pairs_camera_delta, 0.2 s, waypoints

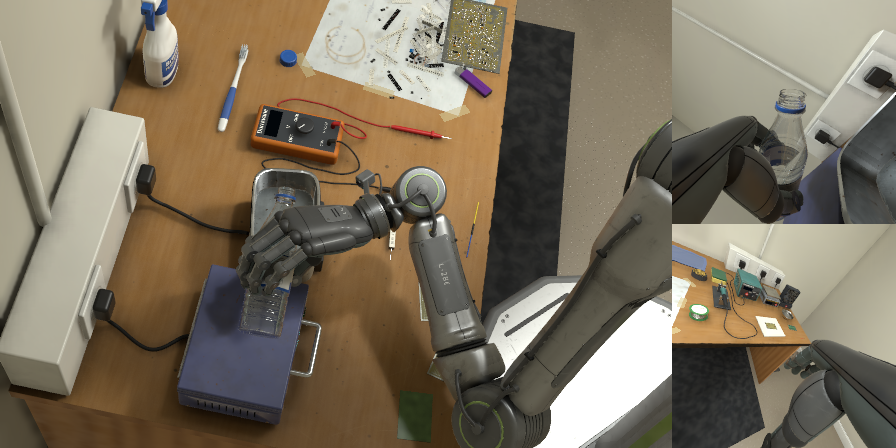R 648 -707 1882, -10 49 86, -57 -74 36, 114, tips 18 -13 147, 25 124 148, 5 125 149, -15 125 145, -33 123 122. L -101 78 1387, -59 75 29, 70 31 64, 46, tips 20 -23 148, 25 -84 149, 5 -89 149, -15 -86 144, -33 -83 130. Camera 1391, 11 -49 -86

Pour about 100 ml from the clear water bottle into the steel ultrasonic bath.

R: position x=+0 y=+0 z=+0 rotation rx=+0.1 ry=+0.0 rz=+0.0 | L: position x=+0 y=+0 z=+1 rotation rx=-0.1 ry=+0.0 rz=+0.0 grip=-15 thumb thumb_x=-1 thumb_y=-24 thumb_z=-5 index index_x=-1 index_y=+11 index_z=-2 middle middle_x=+0 middle_y=+7 middle_z=-1 ring ring_x=+0 ring_y=+2 ring_z=+0 little little_x=+0 little_y=+0 little_z=+0
